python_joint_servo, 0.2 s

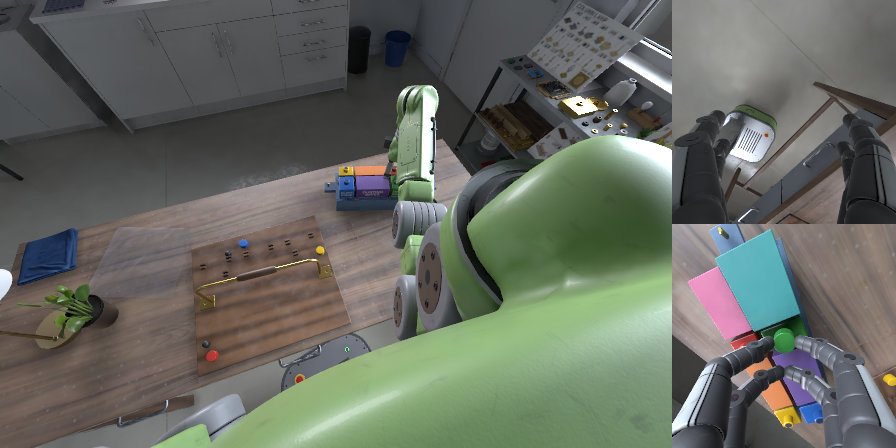R joints 36 3 64 41 130 137 -38, 476 -469 137, 2 3 -100, -66 75 1, 20, tips 18 -17 147, 18 19 147, -18 7 143, -18 -7 143. L joints 93 -20 75 55 125 142 -121, 64 597 124, 0 0 -100, 89 45 0, 126, tips 18 74 147, 18 -74 147, -18 -74 147, -18 74 147. Torso joints 805. Base. Head -30 60. Camera 90 -33 775, 43 -25 -87, -50 -87 0
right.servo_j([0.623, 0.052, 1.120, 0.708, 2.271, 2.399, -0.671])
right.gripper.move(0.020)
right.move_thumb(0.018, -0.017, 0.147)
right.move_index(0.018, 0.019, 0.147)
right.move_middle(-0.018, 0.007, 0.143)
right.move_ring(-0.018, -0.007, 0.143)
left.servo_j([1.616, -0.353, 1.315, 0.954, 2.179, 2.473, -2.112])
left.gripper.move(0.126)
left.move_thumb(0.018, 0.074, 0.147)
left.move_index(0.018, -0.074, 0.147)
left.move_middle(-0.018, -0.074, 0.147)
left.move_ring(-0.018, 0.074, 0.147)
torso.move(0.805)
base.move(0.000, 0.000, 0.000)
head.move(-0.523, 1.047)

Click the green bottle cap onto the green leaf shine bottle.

right.servo_j([0.627, 0.054, 1.110, 0.712, 2.282, 2.396, -0.663])
right.gripper.move(0.005)
right.move_thumb(0.018, -0.007, 0.144)
right.move_index(0.018, 0.004, 0.142)
right.move_middle(-0.018, 0.004, 0.142)
right.move_ring(-0.018, -0.004, 0.142)
